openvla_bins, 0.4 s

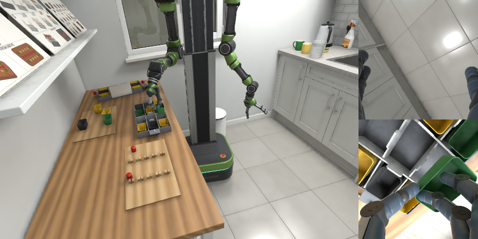R -145 -76 1216, 11 87 48, 53 -45 72, 11, tips 0 -7 145, 12 37 147, -12 6 144. L 610 -39 1566, 52 82 23, -70 26 66, 126, tips 0 75 145, 12 -74 147, -12 -74 147. Base. Camera 1539, -10 -84 -53

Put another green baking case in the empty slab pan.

128 135 131 128 128 128 17 128 128 128 128 128 128 128 128 128 128 128 128 128 128 128 255 128 128 128 128 128 128 128 128 128 128 128 128
